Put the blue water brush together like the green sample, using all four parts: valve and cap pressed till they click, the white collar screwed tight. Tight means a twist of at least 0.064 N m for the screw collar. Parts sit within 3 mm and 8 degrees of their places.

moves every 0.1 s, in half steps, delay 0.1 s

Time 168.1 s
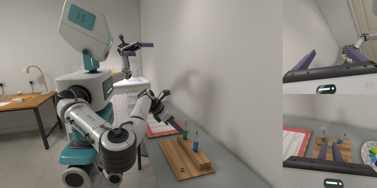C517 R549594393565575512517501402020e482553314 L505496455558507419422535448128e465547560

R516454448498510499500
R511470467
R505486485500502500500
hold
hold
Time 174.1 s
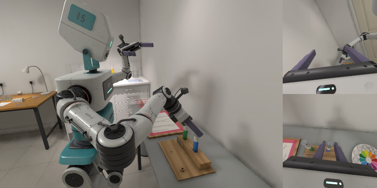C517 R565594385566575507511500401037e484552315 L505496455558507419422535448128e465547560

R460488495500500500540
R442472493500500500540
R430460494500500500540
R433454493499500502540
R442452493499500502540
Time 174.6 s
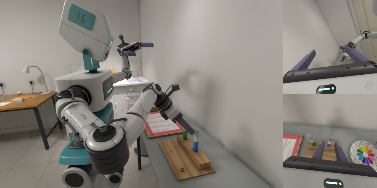C517 R553588384567574508511500401052e479550311 L505496455558507419422535448128e465547560

R458460496500500500540
R472474498499500502538e494482493
R487488499e496484498
hold
R500500500
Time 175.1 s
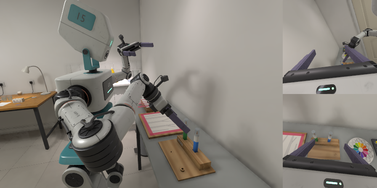C517 R543579382566575507511500401128e476545308 L505496455558507419422535448128e465547560

hold
hold
hold
hold
hold
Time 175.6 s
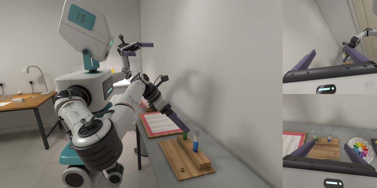C517 R543579382566575507511500401128e476545308 L505496455558507419422535448128e465547560

hold
hold
hold
hold
hold
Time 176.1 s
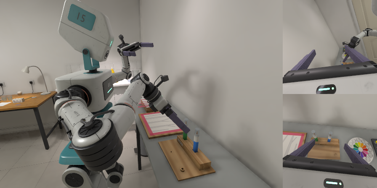C517 R543579382566575507511500401128e476545308 L505496455558507419422535448128e465547560

done
